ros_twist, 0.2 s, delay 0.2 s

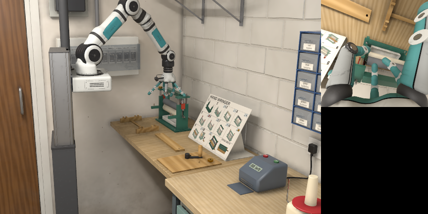R 557 210 1079, 0 1 -100, 44 90 1, 42, tips 0 -29 146, 113 -36 129, 17 24 147, -16 23 146, -113 -37 129. Base. Camera -77 -2045 1598, 24 94 -25, 97 -25 1

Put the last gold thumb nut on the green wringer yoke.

twist: {linear: {x: -0.001, y: -0.240, z: -0.050}, angular: {x: 0.02, y: 0.00, z: -0.08}}
gripper: {position: 0.042}
thumb: {thumb_x: 0.000, thumb_y: 0.000, thumb_z: 0.000}
index: {index_x: 0.000, index_y: 0.000, index_z: 0.000}
middle: {middle_x: 0.000, middle_y: 0.000, middle_z: 0.000}
ring: {ring_x: 0.000, ring_y: 0.000, ring_z: 0.000}
little: {little_x: 0.000, little_y: 0.000, little_z: 0.000}
cmd_vel: {linear: {x: 0.000, y: 0.000}, angular: {z: 0.00}}
